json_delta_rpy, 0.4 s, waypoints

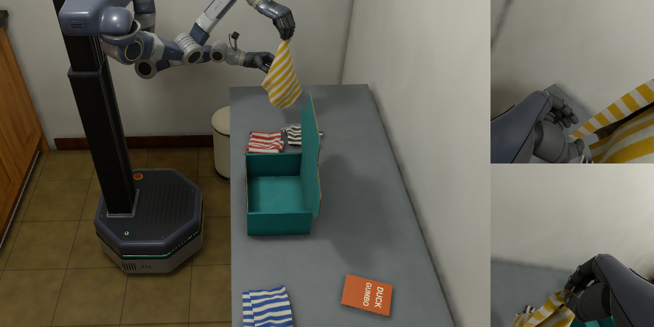R 615 -33 1163, 31 -21 -93, 77 -52 37, 0, tips 16 44 122, 21 58 125, 4 58 124, -13 55 122, -28 57 109. L 590 18 979, 65 -71 -28, -73 -68 1, 26, tips 15 -28 124, 21 -68 125, 4 -70 125, -12 -69 122, -27 -71 109. Base. Camera 455 -1609 2044, 1 72 -69, 100 -1 0

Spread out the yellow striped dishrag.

{"right": {"position": {"x": -0.1, "y": -0.1, "z": -0.1}, "grip": 0.01, "thumb": {"thumb_x": 0.4, "thumb_y": 4.7, "thumb_z": -2.2}, "index": {"index_x": -0.4, "index_y": -4.7, "index_z": -1.5}, "middle": {"middle_x": 0.1, "middle_y": -1.4, "middle_z": -0.6}, "ring": {"ring_x": 0.0, "ring_y": 0.4, "ring_z": 0.0}, "little": {"little_x": 0.1, "little_y": 0.0, "little_z": 0.0}}, "left": {"position": {"x": 9.7, "y": -10.1, "z": -3.5}, "rotation": {"roll": 0.0, "pitch": 0.0, "yaw": 0.1}, "thumb": {"thumb_x": 0.0, "thumb_y": 1.9, "thumb_z": 0.2}, "index": {"index_x": 0.0, "index_y": 0.5, "index_z": 0.6}, "middle": {"middle_x": 0.0, "middle_y": 1.9, "middle_z": 0.6}, "ring": {"ring_x": 0.0, "ring_y": 0.2, "ring_z": 0.0}, "little": {"little_x": 0.1, "little_y": -0.4, "little_z": 0.0}}, "base": {"forward": -0.2, "left": 0.1, "turn_left": 0.0}}
